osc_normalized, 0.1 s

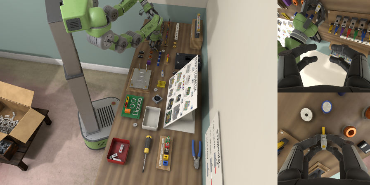R 566 135 854, 0 0 -100, -97 -25 0, 10, tips 19 -13 146, 18 13 146, -18 13 146, -18 -13 146. L 612 246 1037, 38 -70 -60, 63 67 -39, 33, tips 18 25 131, 18 -24 130, -18 -24 131, -18 23 130. Base. Camera -37 -1153 1990, 21 59 -78, 94 -33 0

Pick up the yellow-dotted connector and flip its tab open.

[0.000, 0.000, 0.044, 0.000, 0.000, 0.000, 1.00, 0.000, 0.000, 0.000, 0.000, 0.000, 0.000, 0.000, 0.000, 0.000, 0.000, 0.000, 0.000, 0.000, 0.000, 0.000, 0.000, 0.000, 0.000, 0.48, 0.000, 0.000, 0.000, 0.000, 0.000, 0.000, 0.000, 0.000, 0.000, 0.000, 0.000, 0.000, 0.000, 0.000, 0.000]
